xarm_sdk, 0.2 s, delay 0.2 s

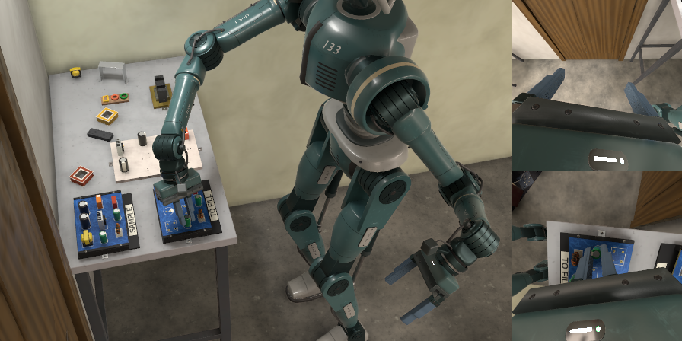R 501 74 871, -6 33 -94, 98 19 0, 16. L 174 558 1017, 75 -3 -66, -24 -94 -23, 110. Base. Camera 760 1230 2300, -25 -64 -73, -93 36 0
right.set_servo_cartesian([500.8, 74.4, 871.2, 179.7, -19.4, 100.8])
right.set_gripper_position(121)
left.set_servo_cartesian([173.5, 558.5, 1016.6, -160.4, -45.7, -28.4])
left.set_gripper_position(850)
base.move(0.0, 0.0, 0.0)

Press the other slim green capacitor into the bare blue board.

right.set_servo_cartesian([501.2, 73.5, 866.2, 179.7, -19.3, 100.8])
right.set_gripper_position(2)
left.set_servo_cartesian([173.7, 558.5, 1016.4, -160.4, -45.7, -28.4])
base.move(0.0, 0.1, 0.0)
